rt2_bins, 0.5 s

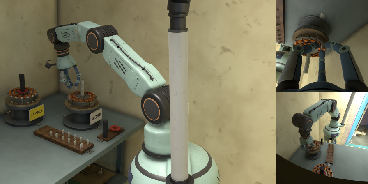R 421 -460 177, -27 -2 -96, -42 -90 13, 19, tips 0 -18 146, 15 9 147, -15 9 147. Base. Camera 6 1157 806, 5 -93 -37, -99 -8 7

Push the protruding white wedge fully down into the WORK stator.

0 128 128 115 128 129 127 219 128 128 128 128 128 128 128 128 128 128 128 128
